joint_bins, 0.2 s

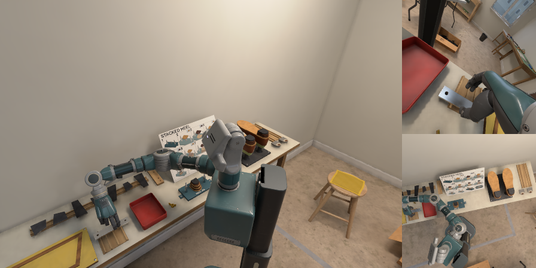R joints 80 10 -80 55 114 -96 -95, 551 52 57, -1 0 -100, -77 64 0, 46, tips 15 16 124, 24 77 125, 7 77 125, -10 40 66, -21 39 59. Torso joints 624. Base. Camera 13 574 937, 20 -82 -53, -97 -25 1

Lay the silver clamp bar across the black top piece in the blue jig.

123 124 127 120 124 127 117 122 128 128 128 128 128 128 128 128 128 128 128 128 128 128 128 128 128 128 128
